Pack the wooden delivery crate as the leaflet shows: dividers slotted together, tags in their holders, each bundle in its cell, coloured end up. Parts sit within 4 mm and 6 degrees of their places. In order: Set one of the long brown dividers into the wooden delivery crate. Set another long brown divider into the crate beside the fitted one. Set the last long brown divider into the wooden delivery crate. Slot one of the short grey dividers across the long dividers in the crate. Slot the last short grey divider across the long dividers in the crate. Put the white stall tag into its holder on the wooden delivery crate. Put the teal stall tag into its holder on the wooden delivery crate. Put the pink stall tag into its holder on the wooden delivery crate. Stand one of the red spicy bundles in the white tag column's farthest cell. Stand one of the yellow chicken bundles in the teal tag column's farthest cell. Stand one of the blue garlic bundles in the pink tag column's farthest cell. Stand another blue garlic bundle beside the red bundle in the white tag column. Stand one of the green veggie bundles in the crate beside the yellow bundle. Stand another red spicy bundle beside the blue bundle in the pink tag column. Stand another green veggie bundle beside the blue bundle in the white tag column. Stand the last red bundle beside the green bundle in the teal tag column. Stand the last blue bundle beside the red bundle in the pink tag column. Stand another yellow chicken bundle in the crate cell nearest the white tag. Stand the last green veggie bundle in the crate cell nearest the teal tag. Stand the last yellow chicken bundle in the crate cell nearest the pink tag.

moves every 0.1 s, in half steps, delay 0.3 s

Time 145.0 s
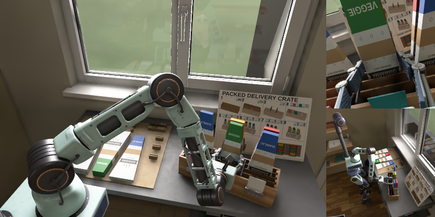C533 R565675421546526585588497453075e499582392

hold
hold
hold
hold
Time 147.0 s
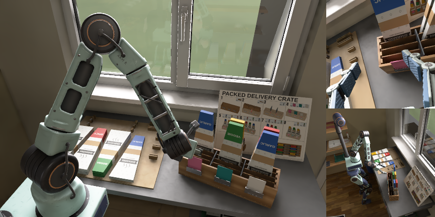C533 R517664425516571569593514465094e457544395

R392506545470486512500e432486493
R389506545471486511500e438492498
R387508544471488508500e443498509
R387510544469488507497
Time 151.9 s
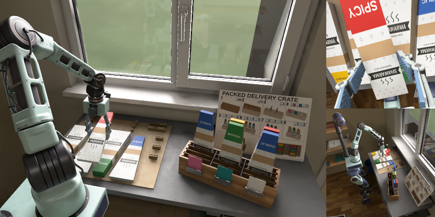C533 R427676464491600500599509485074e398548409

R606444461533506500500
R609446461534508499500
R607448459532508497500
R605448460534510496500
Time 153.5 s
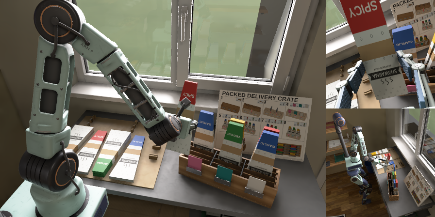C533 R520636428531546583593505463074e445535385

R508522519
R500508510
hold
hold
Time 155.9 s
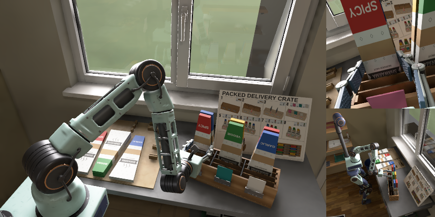C533 R538675436546523586588498453074e486581412

hold
hold
hold
hold
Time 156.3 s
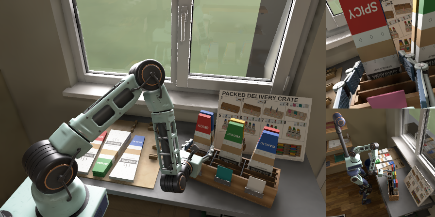C533 R538675436546523586588498453087e485581412

hold
hold
R486494476e508490483
R469482455497496498500e514472463
R447462464485486496500e481440472
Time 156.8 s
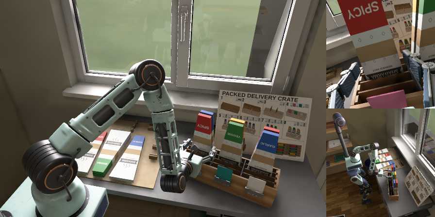C533 R538675436546523586588498453097e486581412

R427448484472474491500e438412492
R417446506467462487500e415408505
R418452520467456487500e406416503
R421460527469452484500
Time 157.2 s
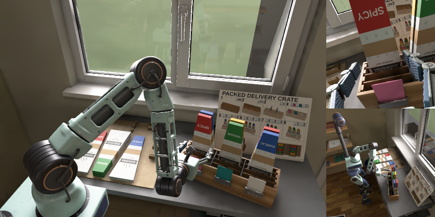C533 R532671429543527586590494457097e485574407

R421466530473448482497
R427474529478446480500
R430478529480444480500e442468496
R428482530486444479500e449478501
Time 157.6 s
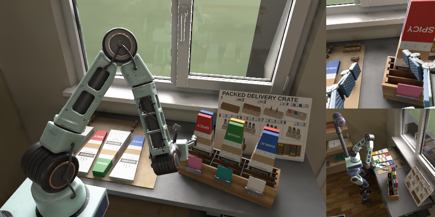C533 R514660433521545587597478489097e466556407

R431488530489444479500
R435494528492442478500
R436496527492442478500
R438498528494444478500
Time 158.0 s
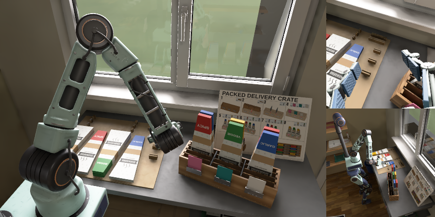C533 R498655439494557582588465531094e452548406

R439500526496444476497e465496509
R440504525498444476497e464498510
R440508525500446474500e465496506
R440512525502444471500e462494503
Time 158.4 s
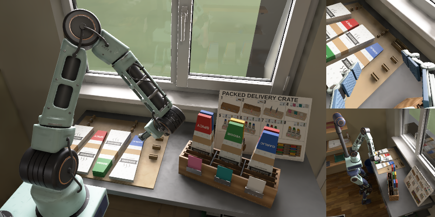C533 R484654446471565570559455567094e444545406

R442514523502444471500e460494502
R446516521501448470500e458494498
R446518521503448467500e454492494
R446520521505450468500
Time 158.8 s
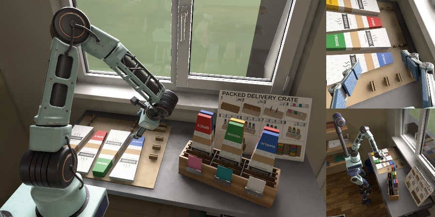C533 R471656451459573554516448584091e436544408

R448522521504450465500
R450526522504452462500
R448528521504452462500
R450532519505454461500
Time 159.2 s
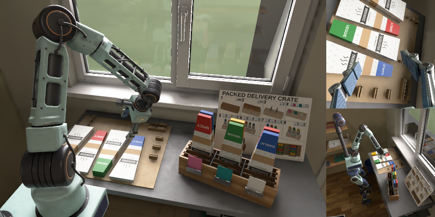C533 R458660456459583538470448580091e427543407

R452534519506456459500e447496484
R454538517506458456500e441502487
R455542516506458456500e442506493
R461550515503460457500
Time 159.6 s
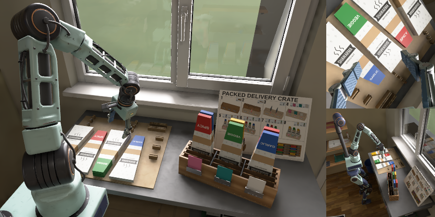C533 R447667461473592528430461560091e416541404

R469556511503464460500
R481554508502478474500
R493546502500490487500
R500526500
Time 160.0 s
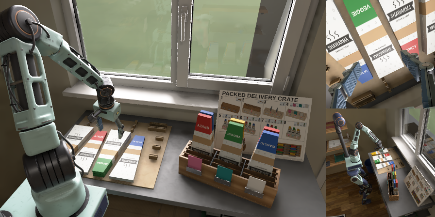C533 R438676465496597525406488532091e403543403

hold
hold
hold
R500520500
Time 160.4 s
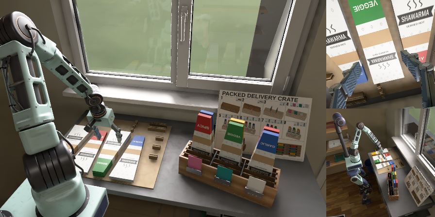C533 R436686466506596526402500522091e400547408

R500538500
R502550501e520524536
R500548500
R501542498
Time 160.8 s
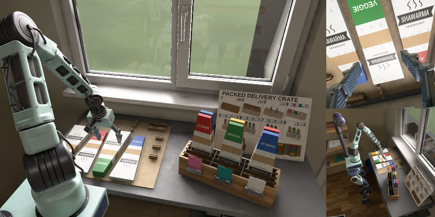C533 R435687466506596526402500522091e401548409

R501532498
R500518500500500500500
hold
hold
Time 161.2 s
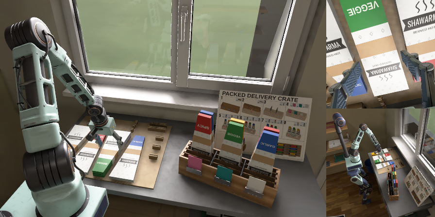C533 R436698466506596526402500522091e405553417

R500498500500500500481
hold
hold
hold
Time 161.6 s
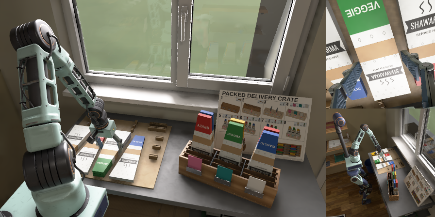C533 R436700466506596526402500522091e406554418

hold
hold
hold
hold
